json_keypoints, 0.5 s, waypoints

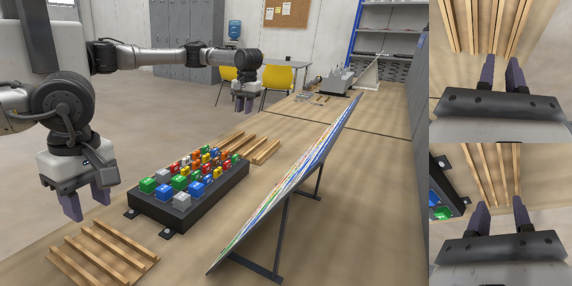R 564 -197 134, 0 0 -100, 0 -100 0, 40. L 521 453 135, 0 0 -100, -100 0 0, 22. Base. Camera 928 -386 409, -49 77 -41, 84 55 3
{"right": {"points": [564.8, -197.8, 254.2, 564.4, -167.6, 134.3, 564.4, -227.3, 134.1]}, "left": {"points": [520.6, 453.2, 255.0, 499.9, 453.2, 135.0, 541.5, 453.4, 135.1]}, "base": [0.0, 0.0, 0.000]}

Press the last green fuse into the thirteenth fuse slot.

{"done": true}
